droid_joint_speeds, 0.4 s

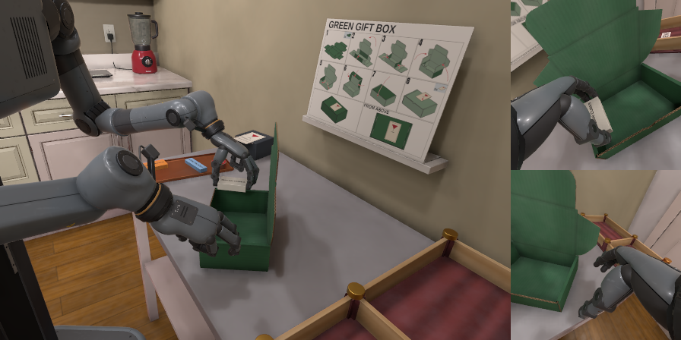R joints 28 69 -71 127 3 -50 113, 487 -121 136, 9 40 -91, 98 -21 0, 84, tips 17 -4 124, 28 97 124, 6 97 125, -13 40 67. L joints -1 20 -22 116 15 -68 29, 518 142 119, -2 -23 -97, -100 9 0, 72, tips 17 -3 123, 28 -91 124, 6 -91 124, -14 -42 56. Torso joints 760. Base. Camera 559 -601 529, 2 89 -45, 100 0 4

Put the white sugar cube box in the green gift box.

[0.00, 0.00, 0.00, 0.00, 0.00, 0.00, 0.00, 0.13, 0.000, 0.000, 0.000, 0.000, 0.000, 0.000, 0.000, 0.000, 0.000, 0.000, 0.000, 0.000, 0.32, -0.29, -0.37, -0.33, -0.21, -0.01, 0.12, 0.41, 0.000, 0.000, 0.000, 0.000, 0.000, 0.000, 0.000, 0.000, 0.000, 0.000, 0.000, 0.000, 0.000, 0.000, 0.000, 0.000]
